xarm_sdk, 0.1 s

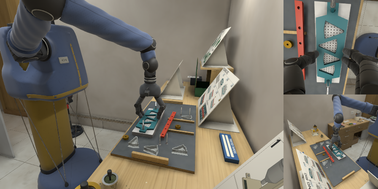R 777 -151 61, -1 0 -100, -100 -1 1, 73, tips 0 -48 176, 15 47 178, -15 47 178. Base. Camera 994 -902 428, -31 90 -31, 95 32 -2
arm.set_servo_cartesian([776.8, -150.6, 60.7, 179.5, -0.1, -89.5])
arm.set_gripper_position(405)
arm.move_thumb(0.0, -48.3, 176.3)
arm.move_index(15.2, 46.7, 178.2)
arm.move_middle(-15.2, 46.8, 178.1)
base.move(0.0, 0.0, 0.0)

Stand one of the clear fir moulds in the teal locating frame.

arm.set_servo_cartesian([777.4, -150.2, 66.1, 179.5, -0.1, -89.5])
arm.set_gripper_position(410)
arm.move_thumb(0.0, -48.7, 176.3)
arm.move_index(15.2, 46.9, 178.2)
arm.move_middle(-15.2, 47.3, 178.1)
